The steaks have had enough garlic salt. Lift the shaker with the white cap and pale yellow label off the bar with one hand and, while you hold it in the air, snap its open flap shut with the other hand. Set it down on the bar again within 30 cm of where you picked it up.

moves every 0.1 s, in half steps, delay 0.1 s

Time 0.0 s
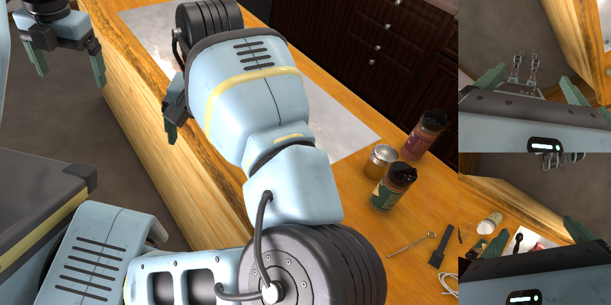C548 R497607350501600500402501522110e522568279 L430601386500600500598500479110e358571389

hold
R507506498500506504500
R518512498498514512500
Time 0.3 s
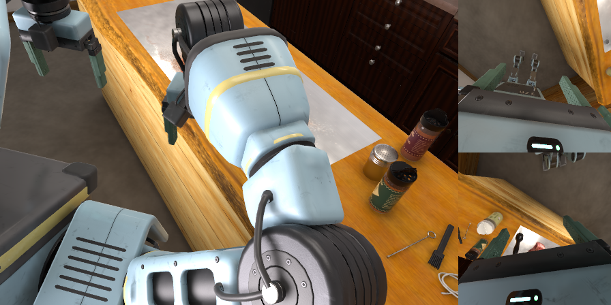C548 R497607350500600500402500522110e522568279 L430601386500600500598500479110e358571389

R530518499497520518500
R537522497498526523500
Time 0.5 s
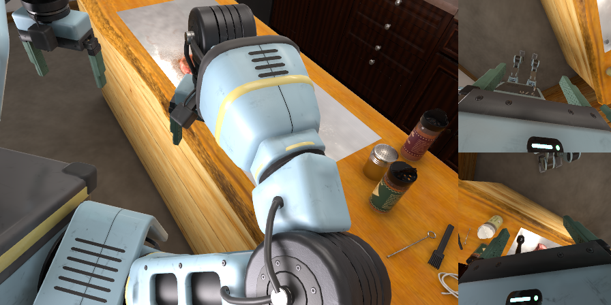C548 R500608350495600499404495528110e524570279 L430601386500600500598500479110e358571389

R538522495497528525500
R540520496495528524500
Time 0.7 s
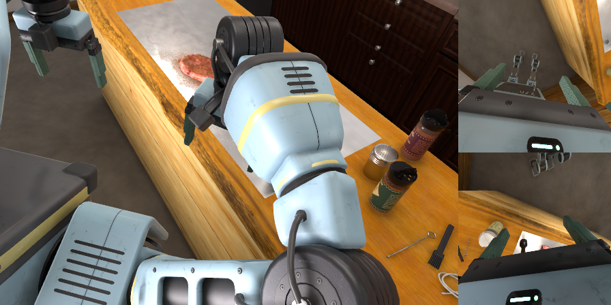C548 R504611349485599499408487538110e528574277 L430601387500600500598500479110e358571389

R541518494496528522500e524540483
R543518495498528523500e521542480
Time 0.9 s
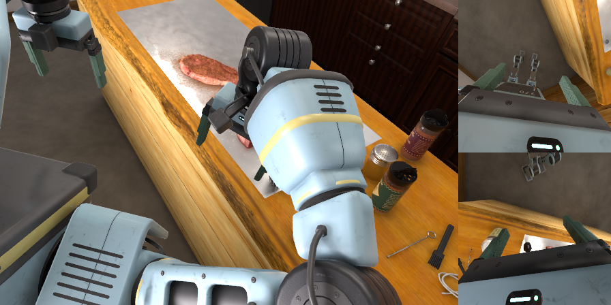C548 R508613349476597500415479548110e531580276 L430601386500600500598500479110e358571389

R543516493498528523500e520544482
R543516493495528524500e517542483
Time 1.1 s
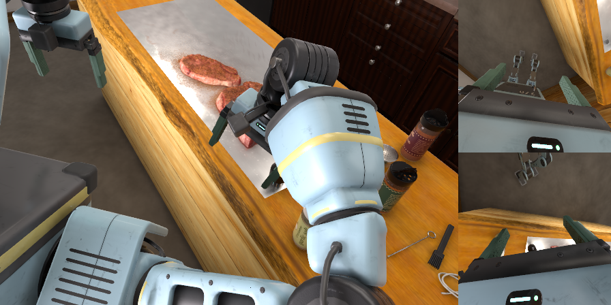C548 R513615348468595502422472557110e534584274 L430601386500600500598500479110e358571389

R543512493495528524500e513536484
R545512494498528523500e507530481
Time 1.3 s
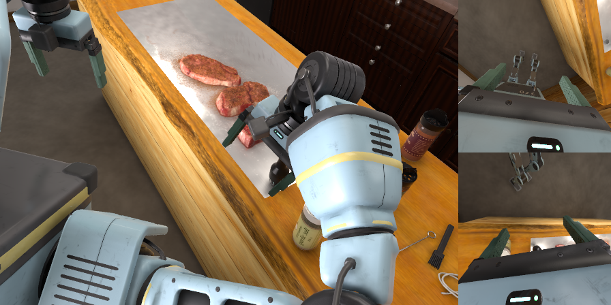C548 R518617347459591504432466565110e536589272 L430601386500600500598500479110e358571389

R546512492498528523500
R547510490496528522500
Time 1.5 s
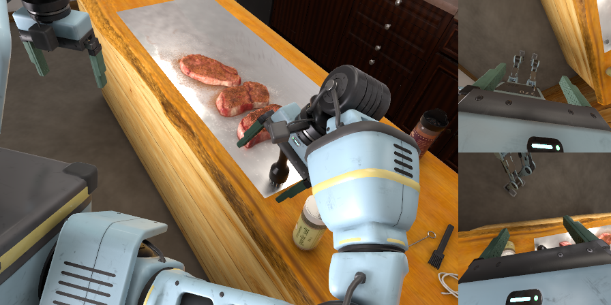C548 R523618347452587509443461572110e537593270 L430601387500600500598500479110e358571389

R549510491496528522500
R548510493497528525500
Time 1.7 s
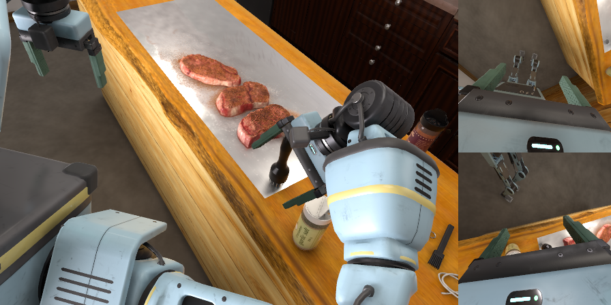C548 R528619346446583513454458578110e537595268 L430601386500600500598500479110e358571389

R549508491497528525500
R549508489496528522500
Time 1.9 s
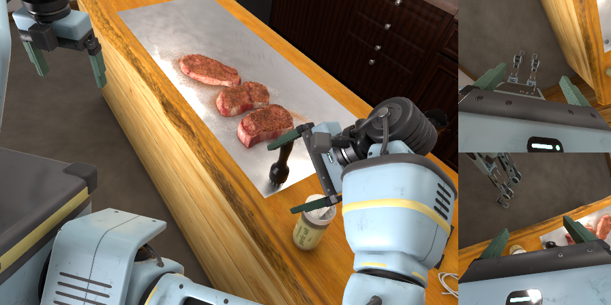C548 R533620345439577518467455583110e537597267 L430601386500600500598500479110e358571389

R549508489496528522500e497500492
R549508489495528524500e498500495
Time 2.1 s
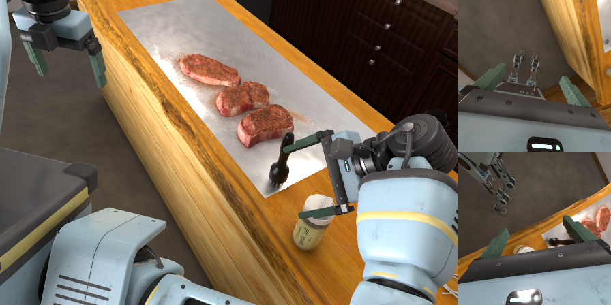C548 R539621343435572524480454586110e537598265 L430601386500600500598500479110e358571389

R551508490497528525500
R552510488498528523500
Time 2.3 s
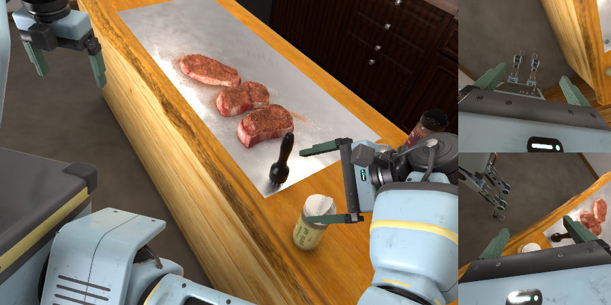C548 R544621342431566530494454589110e537598265 L430601386500600500598500479110e358571389

R552512488496528522500
R550512487496528522500
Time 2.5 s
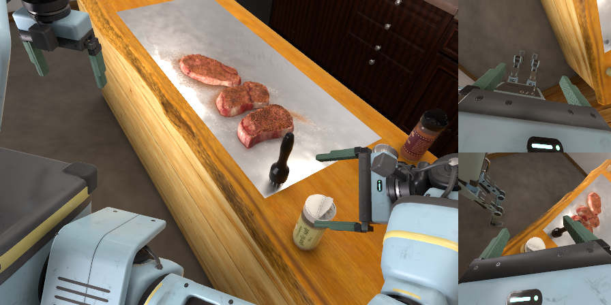C548 R550622341429560537508455589110e537599264 L430601386500600500598500479110e358571389

R551516485497528525500
R551518485497528525500
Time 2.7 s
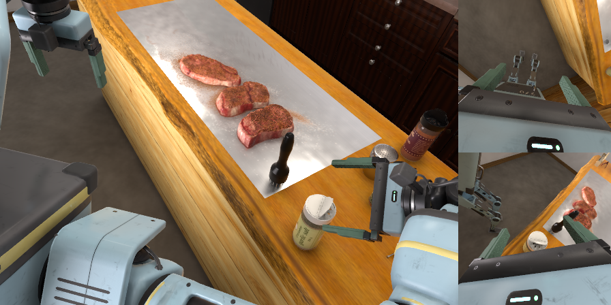C548 R555624339429555544521457588110e537600264 L430601386500600500598500479110e358571389

R549524485498528523500
R545528483498528523500
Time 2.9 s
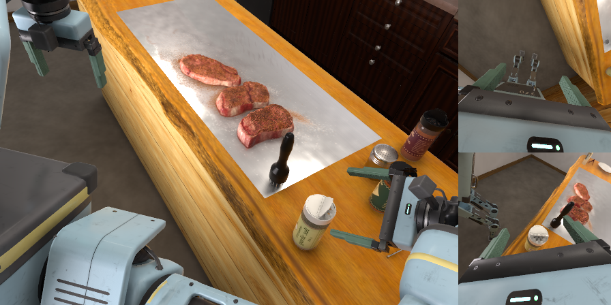C548 R561626338429548551534461585110e538602264 L430601386500600500598500479110e358571389

R537536482495528524500
R531542482495528524500
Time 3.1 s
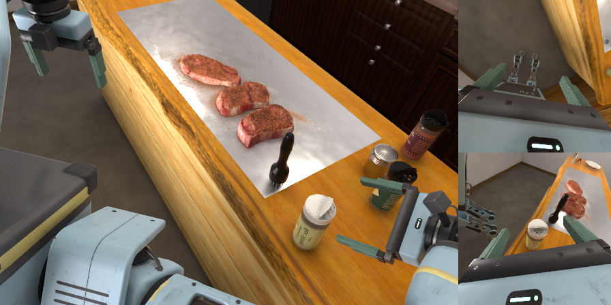C548 R566629336431542558547465581110e538603264 L430601386500600500598500479110e358571389

R522548483498528523500
R513554484498528523500
